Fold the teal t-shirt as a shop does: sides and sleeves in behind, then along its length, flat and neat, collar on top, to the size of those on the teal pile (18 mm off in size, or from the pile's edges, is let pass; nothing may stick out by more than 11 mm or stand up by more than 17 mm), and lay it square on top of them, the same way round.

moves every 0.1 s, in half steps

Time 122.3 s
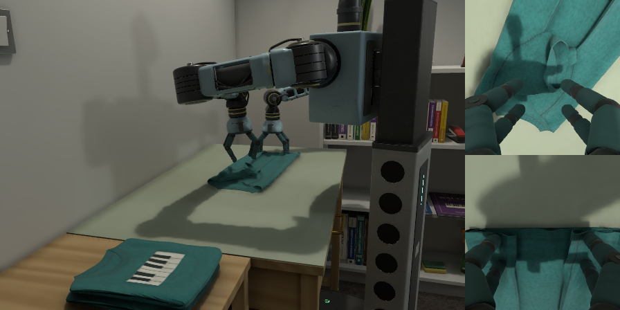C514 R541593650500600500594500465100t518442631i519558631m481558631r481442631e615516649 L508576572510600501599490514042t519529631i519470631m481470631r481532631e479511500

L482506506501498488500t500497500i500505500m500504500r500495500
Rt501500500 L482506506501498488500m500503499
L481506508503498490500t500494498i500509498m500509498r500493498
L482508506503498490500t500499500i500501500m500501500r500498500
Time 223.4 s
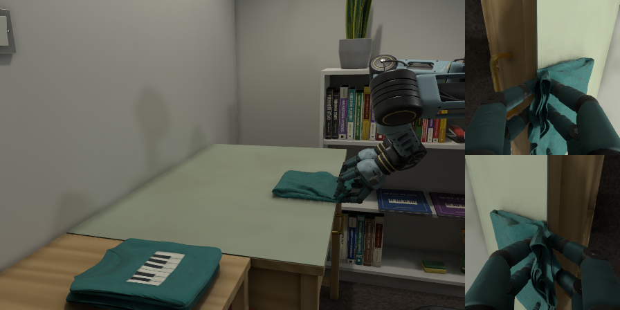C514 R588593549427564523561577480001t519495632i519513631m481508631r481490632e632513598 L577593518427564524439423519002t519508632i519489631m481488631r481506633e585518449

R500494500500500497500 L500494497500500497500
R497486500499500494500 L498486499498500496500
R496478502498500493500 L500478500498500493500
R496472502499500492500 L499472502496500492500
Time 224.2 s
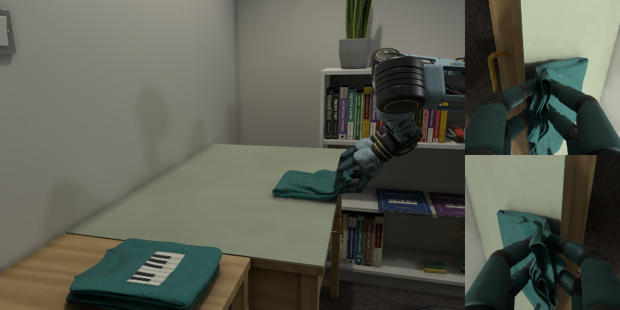C514 R587585550432570522567571479001t519495632i519513631m481508631r481491632e635507601 L577585518432570522433429522002t519507632i519490631m481488631r481506633e585511446

R497456500496500489500 L497456500497500488500
R499456502494500488500e520466510 L497456500497500488500
R499456502495500486500 L497454500497500488500
R497456500495500486500 L499454502495500486500
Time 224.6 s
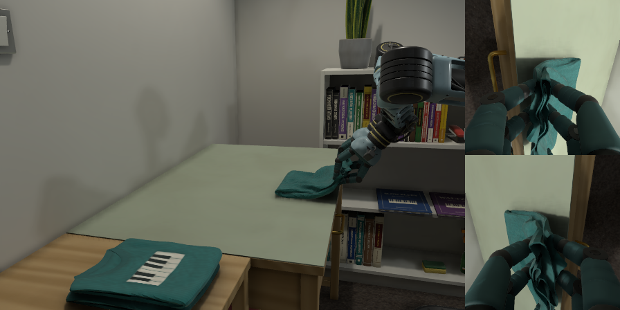C514 R586579550437575520572566477001t519495632i519513631m481508631r481491632e639501603 L576578518438575520428434523002t519507632i519489631m481488631r481505633e586506442

R497454500495500486500 L499454502495500486500
R497454500497500488500 L499456502495500486500
R499456502497500488500 L497456500496500489500
R500458500497500488500 L497458500496500489500
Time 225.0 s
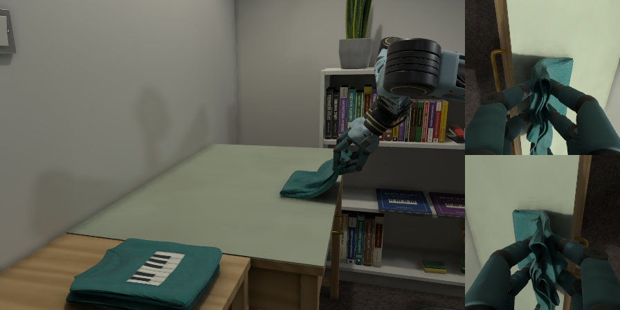C514 R586572550443580518576560476001t519495632i519513631m481508631r481491632e642497605 L576572518443580518424440524002t519507632i519489631m481488631r481505633e587503439

R500458500496500489500 L497460500496500489500
R500460500496500489500 L500460500497500488500
R500464500496500489500 L500464500497500488500
R500466500496500489500 L500464500496500489500e506480495
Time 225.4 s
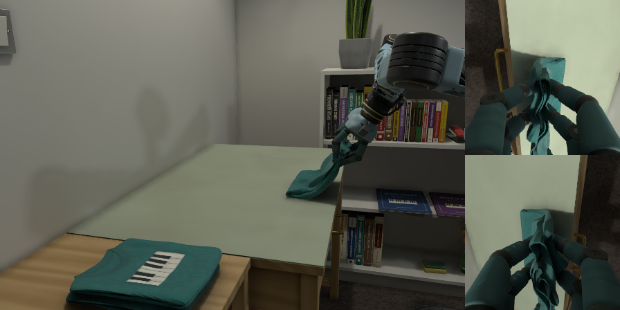C514 R586566550448584517580554475001t519496631i519513631m481508631r481491632e644495606 L575566518449584517420446525002t519507632i519489631m481488631r481505633e588500437

R501468498496500489500 L500468500496500489500
R501470498496500489500 L503470500497500490500
R501474498497500490500 L503474500496500492500
R501478498498500493500 L503478500498500493500
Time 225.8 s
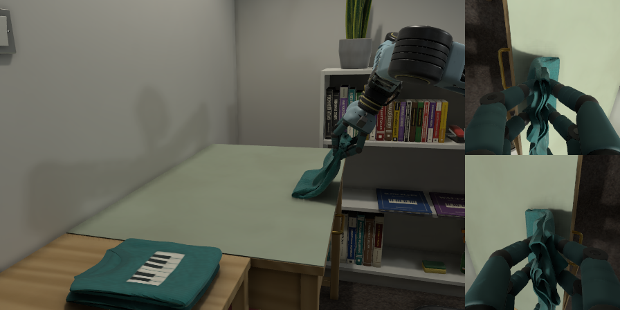C514 R586561550453587515583549474001t519496631i519513631m481509631r481491632e646493607 L576561519453587515417451527002t519507632i519489631m481488631r481505633e589497437

R503484500
L501492498
R502496501
hold
hold
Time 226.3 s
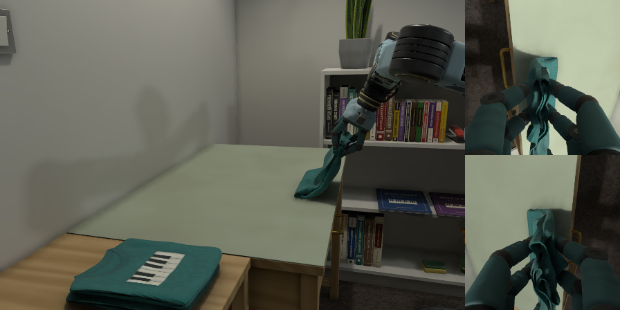C514 R586560550454588514584548474001t519496631i519513631m481509631r481491632e646492607 L576560518455588515416452527002t519507632i519489631m481488631r481505633e590497436

hold
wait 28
R501492498500500497500 L503492500500500497500
R501484498498500493500 L503484500498500493500
R503476500497500490500 L503476500496500492500
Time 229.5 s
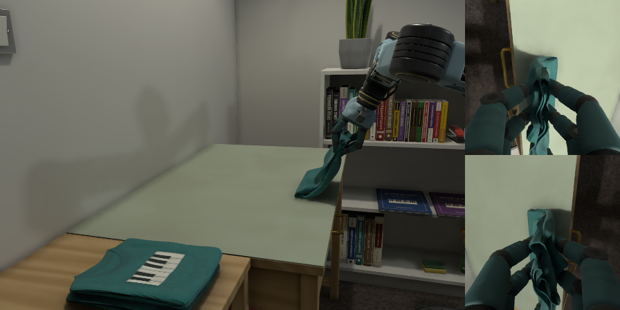C514 R586559550456589514584546473001t519496631i519513631m481509631r481491632e646492607 L576559518456589514415454527002t519507632i519489631m481488631r481505633e590497436

R503470500497500490500e505486496 L501470498497500490500
R503468500496500489500 L503468500496500489500
R504464498497500488500 L503464500497500488500
R504462498495500486500 L504464498495500486500
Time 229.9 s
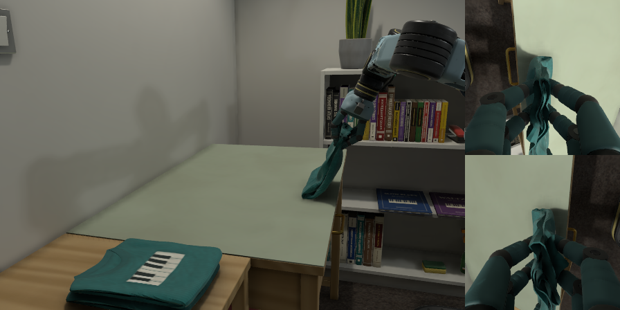C514 R586554550461591512587541472001t519496631i519513631m481509631r481491632e647490607 L576554518462592512413460528002t519507631i519489631m481488631r481505633e590495436

R506462499497500485500 L506462499495500486500
R507462498495500484500 L507460498494500485500
R508460496495500484500 L507460498494500485500
R508460496495500484500 L510460497495500484500
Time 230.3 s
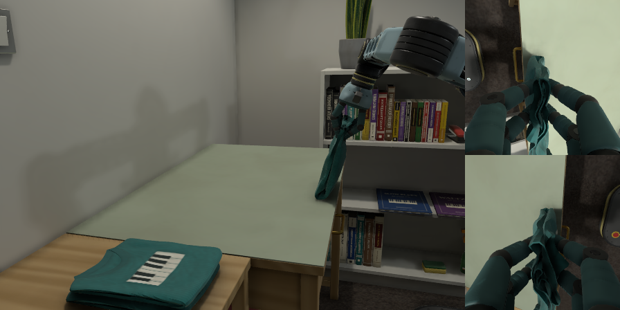C514 R587548549470595510590532472001t519496631i519513631m481509631r481491632e648489606 L577548518469595509410468529002t519507631i519489631m481488631r481505633e591493436

R510460497495500484500 L510462497495500484500
R511462496495500484500m500462470 L511462496495500484500
R512462497495500484500 L512464497495500484500
R514466495495500484500 L514464495495500484500
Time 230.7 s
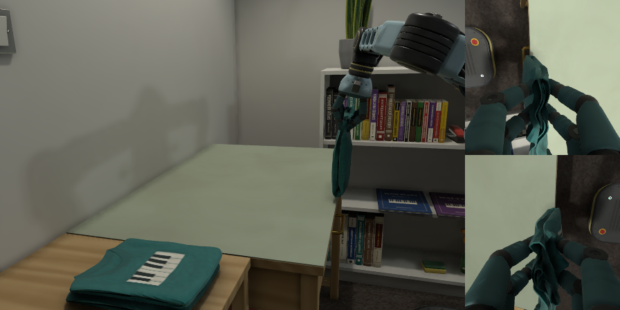C514 R589542549478597507593523471001t519496631i519513631m481509631r481491632e648488605 L578542518478597507407477529002t519507631i519489631m481488631r481505633e591492437

R515466494495500484500 L515466497495500484500
R515468494495500484500t500528481 L516468495495500484500
R516470495494500485500r500541468 L516470495495500484500
R518474494494500485500 L516472495494500485500
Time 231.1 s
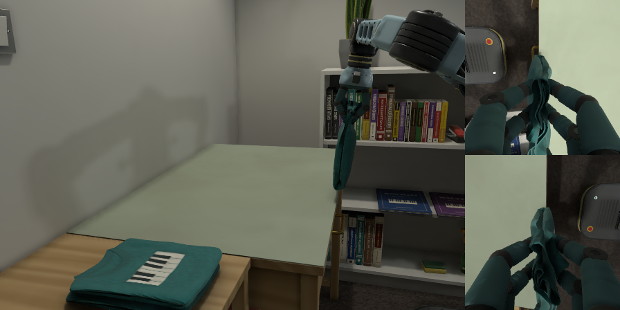C514 R591537548487599504594514470001t519496631i519513631m481509631r481491632e647487604 L581537517487599504406486530002t519507631i519489631m481487631r481505633e591491438

R516476495495500486500 L516474495494500485500e504490508
R516478495495500486500 L516478495495502486500
R516480495497500488500 L515482494497500488500
R516484495496500489500 L515484494496500489500
